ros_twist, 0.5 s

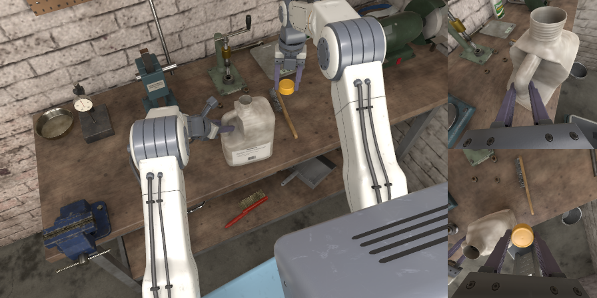R 782 -346 276, 0 0 -100, -58 -82 0, 47. L 821 -157 163, 27 -67 -69, -93 -38 0, 24. Camera 212 100 991, 53 -21 -82, -46 -89 -7

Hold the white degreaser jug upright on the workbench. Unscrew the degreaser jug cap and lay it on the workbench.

right_twist: {linear: {x: -0.022, y: -0.143, z: -0.175}, angular: {x: 0.00, y: -0.01, z: -0.31}}
right_gripper: {position: 0.037}
left_twist: {linear: {x: 0.000, y: 0.000, z: 0.000}, angular: {x: 0.00, y: 0.00, z: 0.00}}
left_gripper: {position: 0.000}
